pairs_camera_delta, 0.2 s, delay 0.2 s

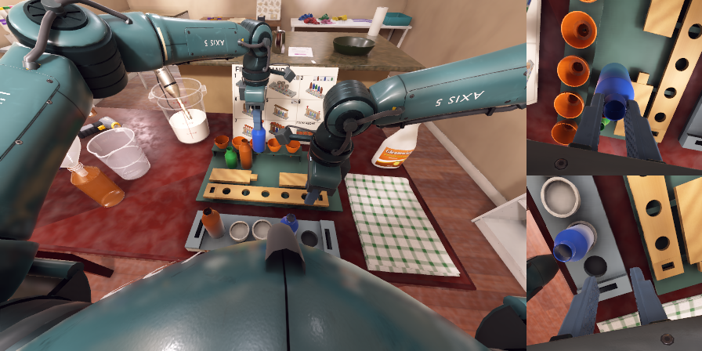R 109 39 409, -4 63 77, 20 -75 63, 34. L -16 -161 538, 1 64 77, -9 76 -64, 22. Base. Head 5 50. Camera 515, 0 -65 -76

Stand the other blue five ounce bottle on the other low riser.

R: position x=+8 y=-71 z=+67 rotation rx=+1.6 ry=+4.8 rz=+11.8 | L: position x=-54 y=-21 z=-67 rotation rx=-0.3 ry=-0.1 rz=+0.0 grip=-4 | base forward=+0 left=+0 turn_left=+0.0
